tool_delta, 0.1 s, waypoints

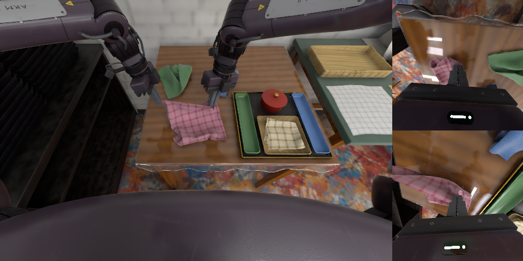R 60 448 378, -18 97 -17, 89 23 40, 2. L -138 436 377, 26 96 -9, 2 9 100, 2. Base. Head 0 60. Camera 1248, 0 87 50, 100 0 0

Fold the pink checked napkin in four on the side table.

R527506495499500500501 L507536490500500499502 B500501500 E503499
